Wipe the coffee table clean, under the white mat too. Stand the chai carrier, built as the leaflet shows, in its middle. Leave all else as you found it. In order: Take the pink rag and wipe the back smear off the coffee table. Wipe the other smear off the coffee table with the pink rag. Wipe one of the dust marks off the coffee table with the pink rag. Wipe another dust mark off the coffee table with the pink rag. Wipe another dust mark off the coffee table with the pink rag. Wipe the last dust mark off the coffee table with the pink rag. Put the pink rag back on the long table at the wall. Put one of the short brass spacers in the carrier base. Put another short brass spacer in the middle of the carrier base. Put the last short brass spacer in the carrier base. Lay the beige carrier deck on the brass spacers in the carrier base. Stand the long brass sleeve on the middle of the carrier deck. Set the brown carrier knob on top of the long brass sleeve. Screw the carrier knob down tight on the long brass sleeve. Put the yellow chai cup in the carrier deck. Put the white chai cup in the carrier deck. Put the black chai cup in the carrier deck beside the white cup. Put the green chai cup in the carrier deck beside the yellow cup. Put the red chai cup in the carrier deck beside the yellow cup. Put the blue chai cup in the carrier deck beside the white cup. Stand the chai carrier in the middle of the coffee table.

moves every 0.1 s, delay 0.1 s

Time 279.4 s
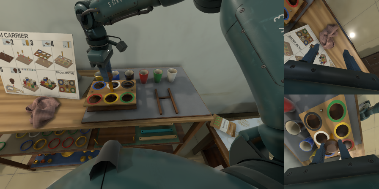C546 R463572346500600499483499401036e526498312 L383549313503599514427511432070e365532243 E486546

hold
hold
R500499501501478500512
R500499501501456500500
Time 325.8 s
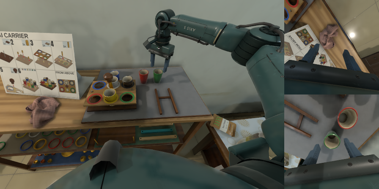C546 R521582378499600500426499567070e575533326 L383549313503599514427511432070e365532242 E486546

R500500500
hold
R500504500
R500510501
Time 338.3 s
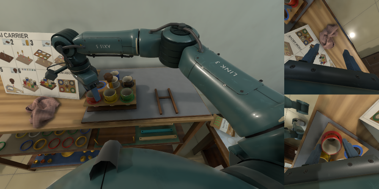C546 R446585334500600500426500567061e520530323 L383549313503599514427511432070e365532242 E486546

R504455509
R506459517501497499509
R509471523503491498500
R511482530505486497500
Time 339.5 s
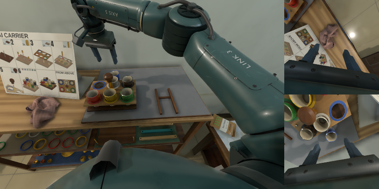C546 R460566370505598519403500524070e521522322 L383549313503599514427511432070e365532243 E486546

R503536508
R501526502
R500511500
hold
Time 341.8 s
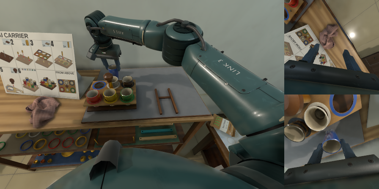C546 R462577375504598520402500521051e521528323 L383549313503599514427511432070e365532242 E486546

R494469494500491500500
R493480493500486500500
R491489492500483500500
R490495491500482500500
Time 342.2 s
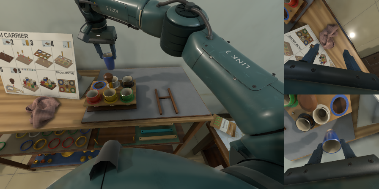C546 R459562373501598521400500507051e520521321 L383549313503599514427511432070e365532242 E486546

R490498489500482500500
R490499489500482500500
R490500489500481500500
R489501489500481500500
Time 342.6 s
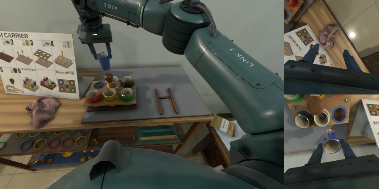C546 R455560368496598520402500480051e521520321 L383549313503599514427511432070e365532242 E486546

R489500489500482500500
R489500489500482500500
R490500489500482500500
R490502489500482500500
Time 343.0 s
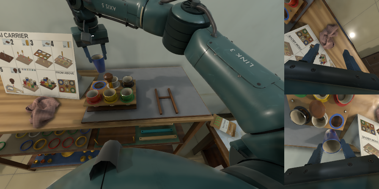C546 R449560363490598518414500449051e521520321 L383549313503599514427511432070e365532242 E486546

R491505489500482500500
R492512490500484500500
R493520493500487500500
R496528495500493500500
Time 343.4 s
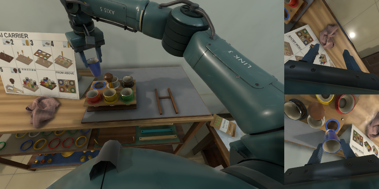C546 R446563359486598515428500431051e521522322 L383549313503599514427511432070e365532243 E486546

R498530497
R499519499
R500506500500500500500
hold
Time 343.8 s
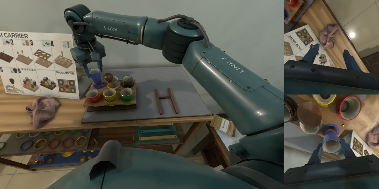C546 R444574357485598514433500426051e522528324 L383549313503599514427511432070e365532242 E486546

hold
R500508500
R500517500
R500522500
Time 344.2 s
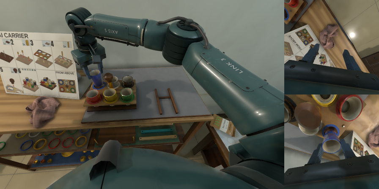C546 R444578357485598514433500426051e523530324 L383549313503599514427511432070e365532242 E486546

R500522500
R500517500
R500512500
R500505500
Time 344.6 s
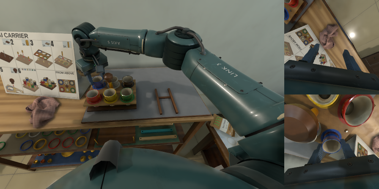C546 R445586357485598514433500426051e523534325 L383549313503599514427511432070e365532242 E486546

hold
hold
R500501500500500500510
hold
hold
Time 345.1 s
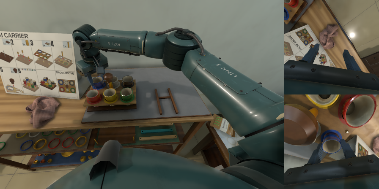C546 R444586357485598514433500426056e523534325 L383549313503599514427511432070e365532242 E486546

hold
R500492500
R500479500
R501465499
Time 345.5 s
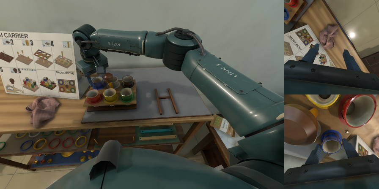C546 R445585357485598514433500426061e523533325 L383549313503599514427511432070e365532242 E486546

R504457497
R508458495499502499497
R513468493497505498500
R516479492496508497500
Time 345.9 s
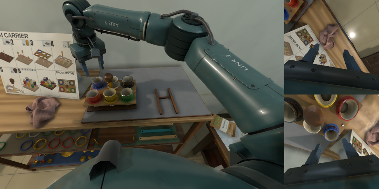C546 R446568356485598514432500427058e524525324 L383549313503599514427511432070e365532243 E486546

R519489490494512495500
R521495488493514495500
R523498486493514495500
R524501487493513495500
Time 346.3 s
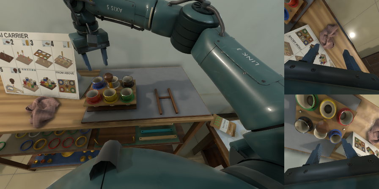C546 R456562351494600507419499442058e530520324 L383549313503599514427512432070e365532242 E486546

R520505488494511496500e514497503
R513506492496507497500e510498502
R506502497
hold
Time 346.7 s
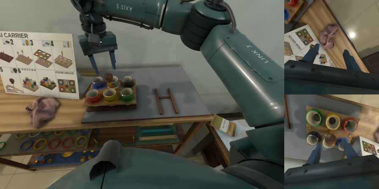C546 R463563347499600500412500453058e534520325 L383549313503599514427511432070e365532242 E486546

hold
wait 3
R499501499
hold
R500500500
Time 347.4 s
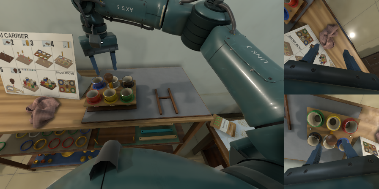C546 R463563346500600500412500453058e534520325 L383550313503599514427511432070e365532242 E486546

hold
hold
R500509500
R500518500
R501520500
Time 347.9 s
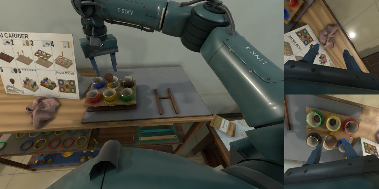C546 R463566346500600500412500453058e534521326 L383550313503599514427511432070e365532242 E486546

R501518500500501500460
R500512500500500500460
R500506500500500500460
R500502500500500500460
